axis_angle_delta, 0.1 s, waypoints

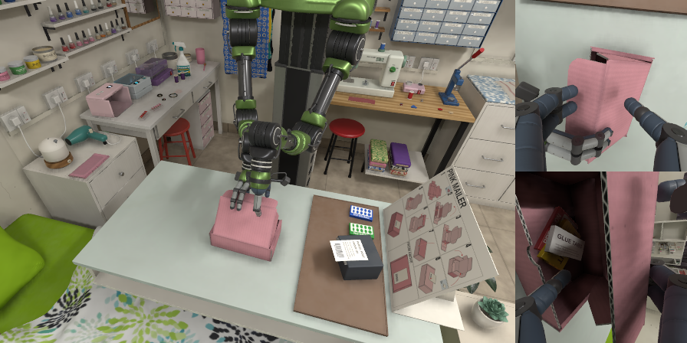R 679 72 423, 86 14 -49, 48 8 87, 77, tips 0 -48 146, 12 46 147, -12 46 147. L 677 154 492, -15 -2 -99, 96 22 -15, 60, tips 0 39 146, 12 -37 146, -12 -38 146. Base. Camera 1283 421 1156, -70 -33 -63, -43 90 2

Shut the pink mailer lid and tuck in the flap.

right position: -0.1 0.0 1.2; rotation: 0.13 -0.99 0.00 0.4; gripper: 7.5; thumb: 0.0 -0.1 0.0; index: 0.0 -0.2 0.0; middle: 0.0 -0.1 0.0
left position: 0.0 0.0 -3.5; rotation: -0.57 0.30 0.76 0.6; gripper: 6.0; thumb: 0.0 0.0 0.0; index: 0.0 0.0 0.0; middle: 0.0 0.0 0.0
base: 0.0 0.0 0.0
